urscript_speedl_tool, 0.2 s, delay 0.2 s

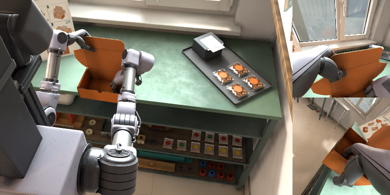R -125 1047 936, 3 100 0, -98 3 17, 56, tips 15 12 124, 24 82 125, 5 83 125, -14 82 122, -36 83 110. L -256 867 1048, 61 79 -2, -20 13 -97, 0, tips 15 -37 124, 21 -52 124, 5 -50 125, -11 -50 121, -29 -50 109. Base. Camera 1866, -1 76 65, 100 2 0

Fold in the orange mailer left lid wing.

speedl(in_tool([0.000, 0.000, 0.000, 0.00, 0.00, 0.00]), a=5) # right
rq_move(88) # right
set_thumb([0.000, 0.000, 0.000]) # right
set_index([0.000, 0.000, 0.000]) # right
set_middle([0.000, 0.000, 0.000]) # right
set_ring([0.000, 0.000, 0.000]) # right
set_little([0.000, 0.000, 0.000]) # right
speedl(in_tool([-0.001, -0.008, 0.003, 0.57, 0.01, 0.43]), a=5) # left
rq_move(255) # left
set_thumb([0.000, 0.000, 0.000]) # left
set_index([0.000, 0.005, -0.003]) # left
set_middle([0.000, 0.000, 0.000]) # left
set_ring([0.000, 0.000, 0.000]) # left
set_little([0.000, 0.000, 0.000]) # left
set_base([0.000, 0.000, 0.00])
